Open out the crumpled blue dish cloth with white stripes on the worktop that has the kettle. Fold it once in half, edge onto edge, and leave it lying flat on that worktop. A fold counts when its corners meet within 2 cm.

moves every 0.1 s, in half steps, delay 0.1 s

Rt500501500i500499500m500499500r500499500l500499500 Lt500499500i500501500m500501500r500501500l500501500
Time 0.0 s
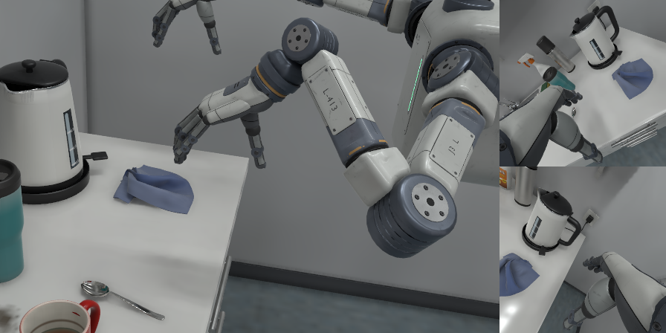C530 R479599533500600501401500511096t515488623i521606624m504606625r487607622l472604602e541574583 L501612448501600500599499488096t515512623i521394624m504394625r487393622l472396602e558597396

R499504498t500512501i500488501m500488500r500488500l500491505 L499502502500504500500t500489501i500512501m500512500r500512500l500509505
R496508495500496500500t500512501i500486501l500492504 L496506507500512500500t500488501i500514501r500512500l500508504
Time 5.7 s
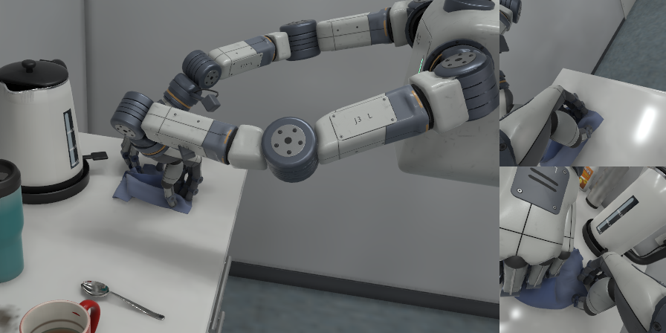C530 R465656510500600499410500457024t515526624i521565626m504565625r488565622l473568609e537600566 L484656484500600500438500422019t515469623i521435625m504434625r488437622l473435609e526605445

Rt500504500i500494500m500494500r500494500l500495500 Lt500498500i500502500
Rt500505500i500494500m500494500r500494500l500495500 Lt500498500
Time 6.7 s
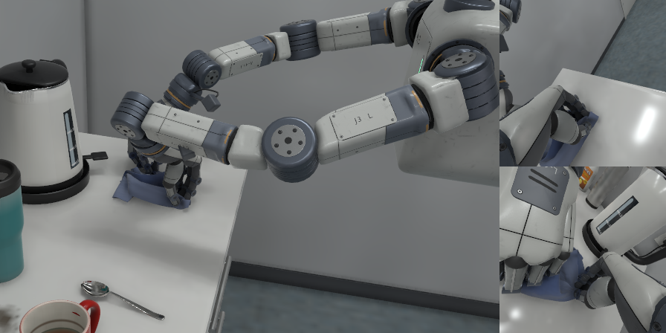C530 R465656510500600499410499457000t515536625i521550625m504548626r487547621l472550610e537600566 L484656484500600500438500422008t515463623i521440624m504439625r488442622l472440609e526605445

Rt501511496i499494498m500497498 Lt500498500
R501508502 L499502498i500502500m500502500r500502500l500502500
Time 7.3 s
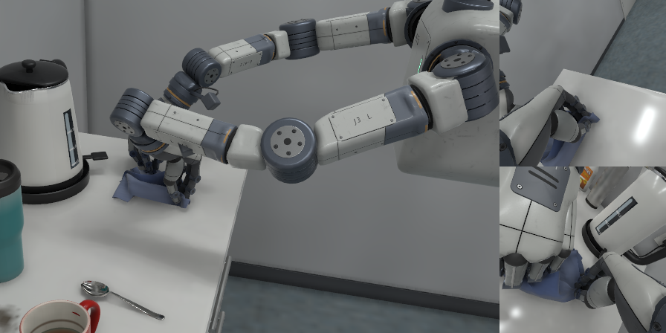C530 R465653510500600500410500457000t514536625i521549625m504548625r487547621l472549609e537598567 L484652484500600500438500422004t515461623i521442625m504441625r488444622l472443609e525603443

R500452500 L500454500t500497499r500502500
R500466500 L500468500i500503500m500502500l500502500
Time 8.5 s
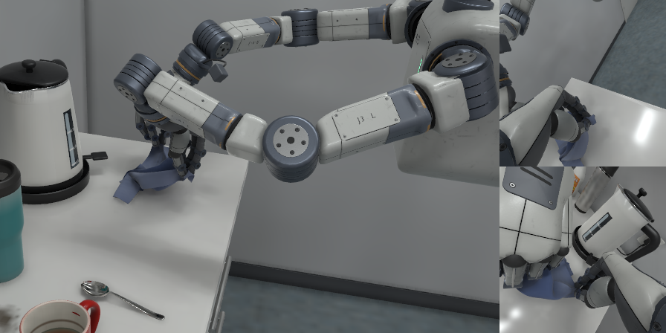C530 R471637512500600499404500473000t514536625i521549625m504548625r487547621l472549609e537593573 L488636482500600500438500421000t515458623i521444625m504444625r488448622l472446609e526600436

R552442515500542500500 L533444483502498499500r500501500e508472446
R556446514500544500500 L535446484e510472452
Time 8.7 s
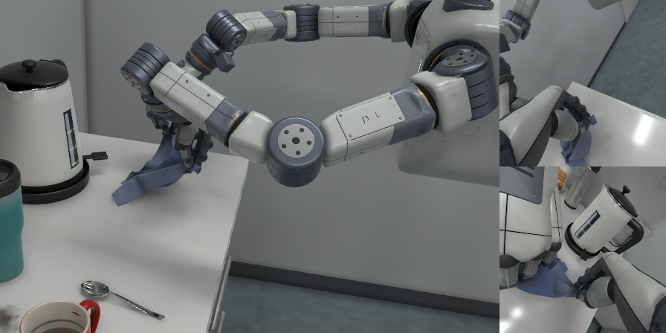C530 R476632513500600499401500485000t514536625i521549625m504548625r487547621l472549609e538591575 L490631480500600500439500421000t515458623i521444625m504444625r488448622l472446609e527597429

R559446511498544499500 L536448486499498498500e513472455
R562450508498544499500 L536452488499496498500e512472459
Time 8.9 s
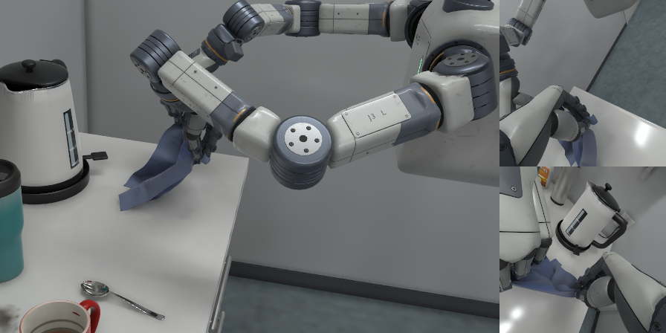C530 R482626514499600498400499502000t514536625i521549625m504548625r487547621l472549609e538589575 L494626479500600500439500421000t515458623i521444625m504444625r488448622l472446609e528594425

R564452507499544498500e489468489 L539452489
R568454504499544496500e486454487 L541454491501498498500
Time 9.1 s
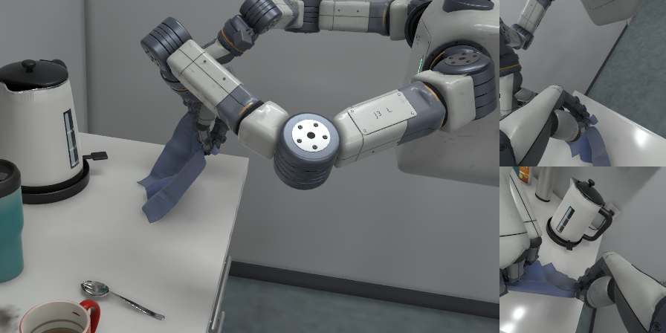C530 R489621515498600497402499518000t515536625i521549625m504548625r487547621l472549609e537586575 L498620477500600500440500420000t515458623i521444625m504444625r488448622l472446609e529592421

R569458502499544496500e486446481 L540458493501498498500
R570460499499544496500e485438477 L540460495
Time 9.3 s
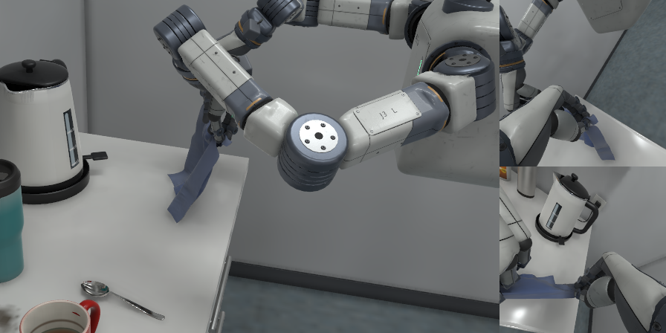C530 R496616516498600497406500534000t515536625i521549625m504548625r487547621l472549609e535580573 L503615477501600500441501419000t515459623i521444625m504444625r488448622l472446609e530591418

R574460498499544496500e492412479 L543460497502498499500m500501499
R574462498501542498500e499394475 L543462497502496499500
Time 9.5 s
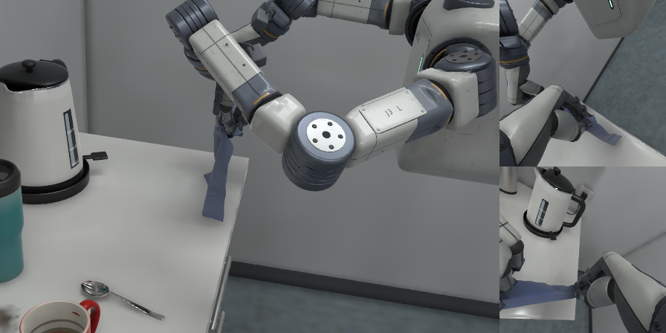C530 R504611516498600496413501550000t515536625i521549625m504548625r487547621l472549609e534571571 L508611476501600500441501419000t515459623i521444625m504444625r488448622l472446609e532589415

R573460501501542498500e511386472 L540460495
R566464500499540496500e517402471 L538462496499498498500
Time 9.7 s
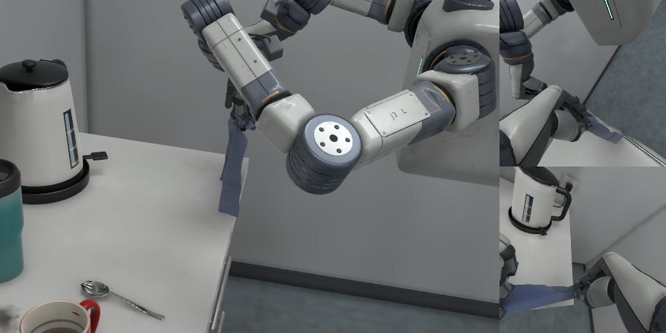C530 R513606516497600497425500566000t515536625i521549625m504548625r487547621l472549609e535559568 L513605475501600501443501418000t515459623i521444625m504444624r488448622l472446609e533588413

R560468500499536496500e517426472 L534468497
R546476500499528498500e513450478 L524478498
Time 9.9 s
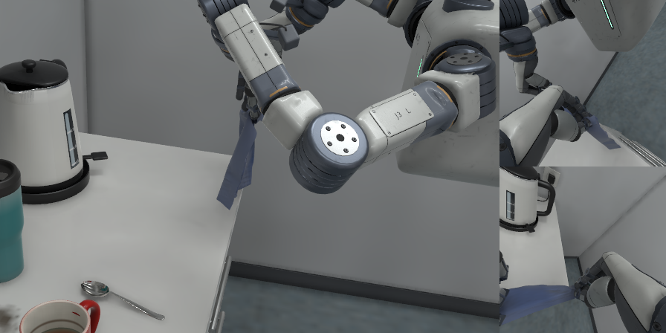C530 R520602516497600496435501576000t515536625i521549625m504548625r487547621l472549609e537551565 L517602475501600501443501418000t515459623i521444625m504444624r488448622l472446609e534587412

R531486500501518498500e510466485 L516486500
R516494500 L508492500
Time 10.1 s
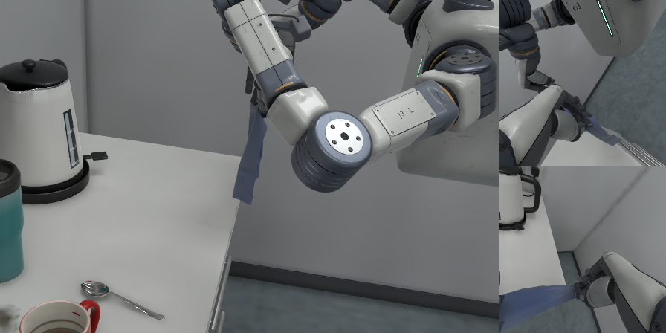C530 R523600516497600496440501580000t515536625i521549625m504548625r487547621l472549609e538547563 L519600475501600500443501418000t515459623i521444625m504444624r488448622l472446609e534586412

R504498499499502498500
L500500500500498500500
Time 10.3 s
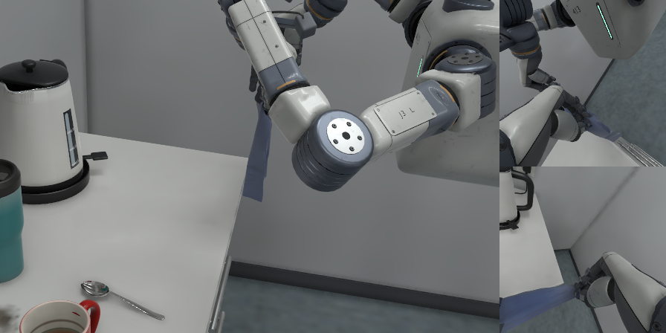C530 R524600516497600497441501581000t515536625i521549625m504548625r487547621l472549609e539546563 L520600475501600501443501418000t515459623i521444625m504444624r488448622l472446609e534586411

hold
hold
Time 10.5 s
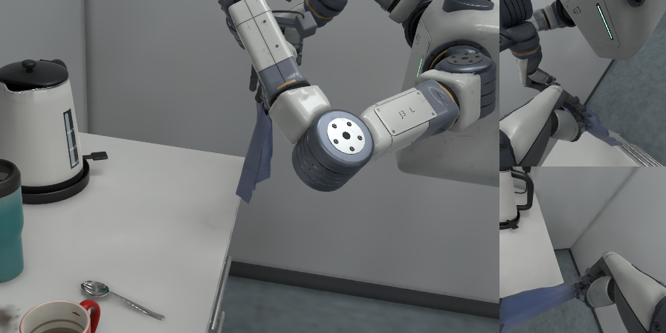C530 R524600516498600496441501581000t515536625i521549625m504548625r487547621l472549609e539547563 L520600475501600500444501417000t515459623i521444625m504444624r488448622l472446609e534586411

hold
hold
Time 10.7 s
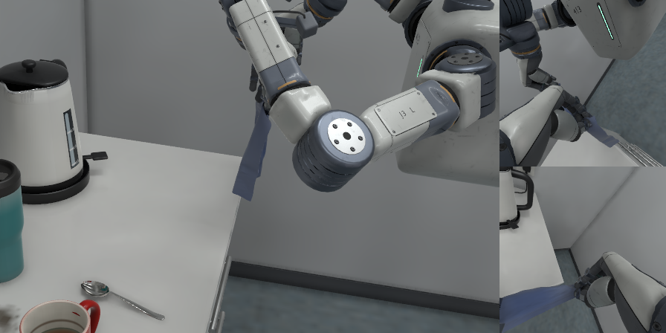C530 R524600516498600496441502581000t515536625i521549625m504548625r487547621l472549609e539547563 L520600475501600501444501417000t515459623i521444625m504444624r488448622l472446609e534586411

hold
hold
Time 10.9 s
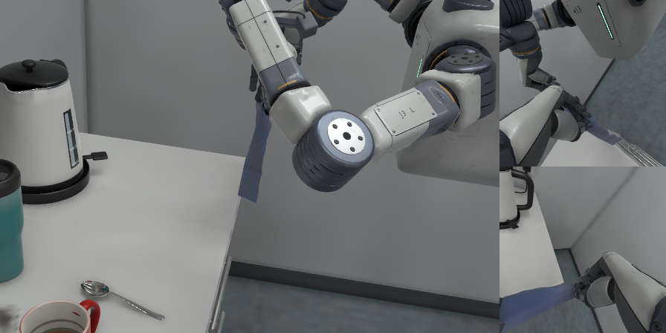C530 R524600516498600496441502581000t515536625i521549625m504548625r487547621l472549609e539547563 L520600475501600501444501417000t515459623i521444625m504444624r488448622l472446609e534586411

hold
hold
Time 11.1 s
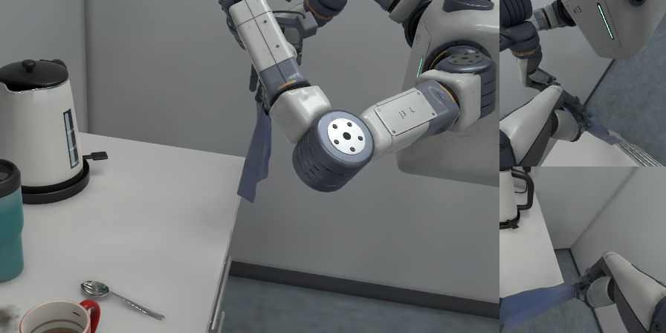C530 R524600516498600496441502581000t515536625i521549625m504548625r487547621l472549609e539547563 L520600475501600501444501417000t515459623i521444625m504444624r488448622l472446609e534586411

hold
hold
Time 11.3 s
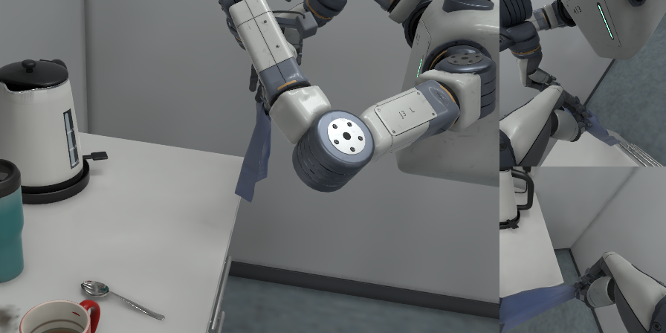C530 R524600516498600496441502581000t515536625i521549625m504548625r487547621l472549609e539547563 L520600475501600501444501417000t515459623i521444625m504444624r488448622l472446609e534586411

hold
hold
